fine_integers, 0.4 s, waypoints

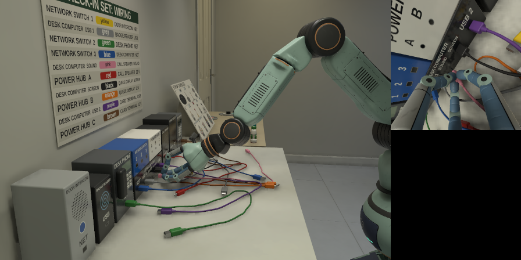R 658 115 36, 84 0 -54, -54 0 -84, 4, tips 0 -7 145, 11 3 145, -11 3 145. Base. Camera 394 1000 381, 18 -96 -22, -98 -19 -1
65762,11468,3629,-16182,16178,-8798,390,0,-650,14496,1097,314,14507,-1145,332,14484,0,0,0

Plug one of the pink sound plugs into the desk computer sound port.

66123,11230,3727,-16170,16040,-8797,0,0,-26,14172,-700,-286,13408,655,-168,13484,3,13,0
